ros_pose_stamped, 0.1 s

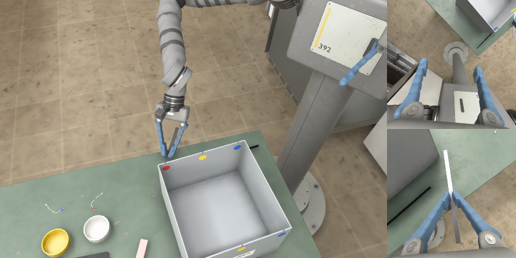R 520 -304 18, 49 23 -84, 42 -91 0, 5. L 316 125 402, 0 0 -100, -7 -100 0, 124. Camera 919 102 894, -48 -36 -80, -62 79 1
right_pose: {position: {x: 0.5199, y: -0.3042, z: 0.0182}, orientation: {x: -0.936, y: -0.205, z: -0.278, w: 0.062}}
right_gripper: {position: 0.0046}
left_pose: {position: {x: 0.3164, y: 0.1250, z: 0.4021}, orientation: {x: 0.999, y: -0.033, z: 0.000, w: 0.001}}
left_gripper: {position: 0.1240}

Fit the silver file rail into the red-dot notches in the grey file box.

right_pose: {position: {x: 0.5172, y: -0.3063, z: 0.0301}, orientation: {x: -0.939, y: -0.206, z: -0.259, w: 0.089}}
right_gripper: {position: 0.0176}
